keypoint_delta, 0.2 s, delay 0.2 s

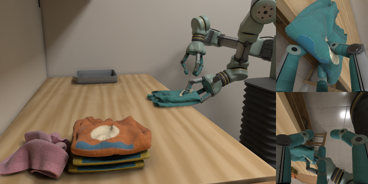R 264 213 1235, -17 96 -24, 91 5 -42, 39, tips 0 -27 146, 24 14 146, -24 14 146. L 198 277 1010, -89 42 -17, -42 -91 -7, 6, tips 0 15 144, 8 -5 142, -8 -5 142. Base. Camera 289, 0 24 97, 100 0 0

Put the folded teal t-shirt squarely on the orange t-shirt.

R500500500496500502504500498t500500500i500500500m500500500 L499493499502507502498499502t500483490i481511487m520511486 B500500500
